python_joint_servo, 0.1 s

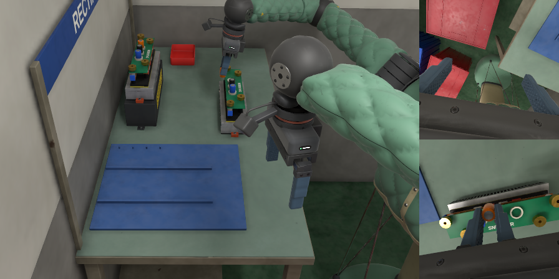R joints 126 93 -107 129 -87 98 -132, 529 -527 173, 18 -3 -98, -19 -98 -1, 18. L joints 134 50 -104 115 -57 97 -117, 606 208 369, 0 0 -100, 0 -100 0, 110. Torso joints 516. Base. Camera 853 728 876, -17 -77 -61, -98 21 2
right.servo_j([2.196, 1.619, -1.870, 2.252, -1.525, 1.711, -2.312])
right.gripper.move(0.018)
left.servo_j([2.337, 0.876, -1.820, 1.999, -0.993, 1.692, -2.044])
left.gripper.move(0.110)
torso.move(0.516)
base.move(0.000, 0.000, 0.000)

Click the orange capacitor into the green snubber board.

right.servo_j([2.250, 1.716, -1.886, 2.263, -1.542, 1.772, -2.390])
right.gripper.move(0.000)
left.servo_j([2.337, 0.875, -1.820, 1.995, -0.992, 1.694, -2.045])
torso.move(0.514)
